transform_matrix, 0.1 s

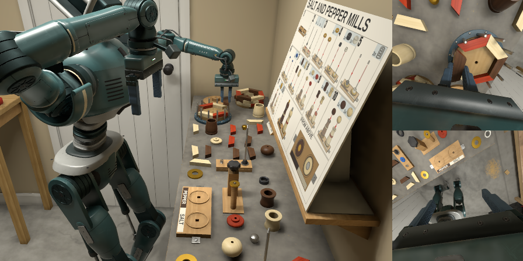R 300 -184 366, 0 0 -100, 0 -100 0, 110. L 336 557 95, 0 1 -100, -97 -25 0, 23. Base. Camera 646 -853 662, -28 85 -45, 95 31 0
right matrix: 1.000 0.000 0.000 0.300 0.000 -1.000 0.000 -0.184 0.000 0.000 -1.000 0.366; gripper: 0.110
left matrix: 0.252 -0.968 -0.005 0.336 -0.968 -0.252 0.013 0.557 -0.014 0.002 -1.000 0.095; gripper: 0.023
base: 0.000 0.000 0.000

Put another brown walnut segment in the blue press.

left matrix: 0.252 -0.968 -0.016 0.335 -0.965 -0.252 0.075 0.558 -0.077 -0.004 -0.997 0.092; gripper: 0.000
